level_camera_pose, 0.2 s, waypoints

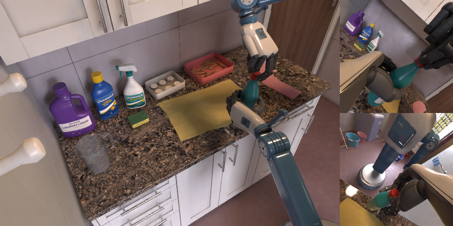R 297 620 830, -7 100 1, 50 5 -86, 26, tips 20 41 176, 33 87 177, 9 88 177, -14 61 79, -31 59 72. L 284 742 829, 36 18 92, 92 8 -37, 62, tips 21 -24 177, 29 -107 178, 5 -108 178, -18 -107 172, -39 -106 155. Camera 1861, -5 70 71, 100 7 0
R574655458493600501550505414026t500500500i500500500m500500500r500500500l500500500 L571686457536518592592508463062t500500500i500500500m500500500r500500500l500500500

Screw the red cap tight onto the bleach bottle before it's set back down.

R574655458490600500517502401011t504525493i498487495m500488495l501499501 L571685457535518592593507463047t503474496i500514498m500509497r500503499
